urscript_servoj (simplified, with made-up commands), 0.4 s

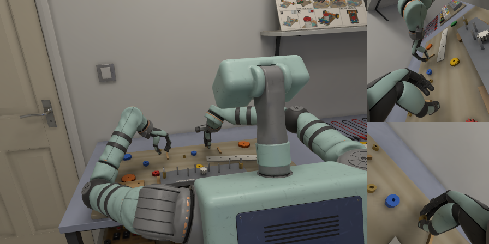R joints 110 31 -81 69 -140 83 -135, 690 5 877, 0 0 -100, 100 -1 0, 7, tips 12 29 104, 20 48 106, 6 49 105. L joints 66 52 -12 93 117 -108 16, 601 213 922, 1 -6 -100, -54 84 -6, 21, tips 13 -23 104, 20 -57 105, 5 -56 105. Torso joints 124. Base. Camera -299 228 1382, 93 -11 -36, -14 -99 -6
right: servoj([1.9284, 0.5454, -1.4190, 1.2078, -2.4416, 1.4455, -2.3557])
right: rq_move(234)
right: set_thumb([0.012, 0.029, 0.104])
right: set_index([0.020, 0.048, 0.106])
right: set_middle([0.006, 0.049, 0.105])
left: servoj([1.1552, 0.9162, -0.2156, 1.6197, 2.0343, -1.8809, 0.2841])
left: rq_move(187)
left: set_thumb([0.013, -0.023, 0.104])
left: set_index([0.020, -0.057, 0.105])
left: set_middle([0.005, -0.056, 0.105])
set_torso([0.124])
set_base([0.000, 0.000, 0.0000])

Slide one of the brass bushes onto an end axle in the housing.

right: servoj([2.0225, 0.7538, -1.4396, 1.6935, -2.4693, 1.6373, -2.1688])
right: rq_move(255)
right: set_thumb([0.013, 0.039, 0.101])
right: set_index([0.018, 0.041, 0.104])
right: set_middle([0.005, 0.044, 0.103])
left: servoj([1.2394, 0.8095, -0.2269, 1.3793, 2.1758, -2.0180, -0.0178])
left: rq_move(180)
left: set_thumb([0.013, -0.021, 0.104])
left: set_index([0.020, -0.058, 0.106])
left: set_middle([0.005, -0.057, 0.105])
set_base([0.000, 0.000, -0.0001])
